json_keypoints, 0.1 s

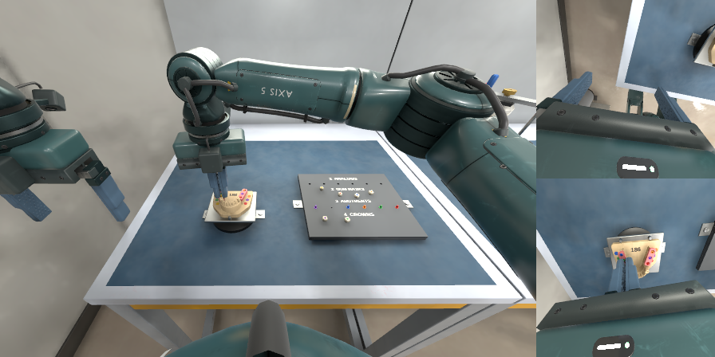R 410 95 72, -2 0 -100, 14 -99 0, 3. L 311 277 123, 0 0 -100, 0 -100 0, 110. Base. Head 0 40. Camera 115 0 351, 77 0 -64, 0 -100 0
{"right": {"points": [411.6, 94.8, 192.5, 408.0, 106.3, 72.5, 411.2, 83.6, 72.4]}, "left": {"points": [311.4, 276.8, 243.2, 311.3, 211.7, 123.2, 311.3, 341.7, 123.2]}, "base": [0.0, 0.0, 0.000], "head": [0.001, 0.697]}

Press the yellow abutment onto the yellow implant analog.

{"right": {"points": [411.3, 94.8, 194.4, 408.1, 104.8, 74.5, 410.9, 85.0, 74.4]}, "left": {"points": [311.1, 276.9, 243.9, 311.2, 211.8, 123.9, 311.1, 341.8, 123.9]}, "base": [-0.1, -0.1, 0.000]}
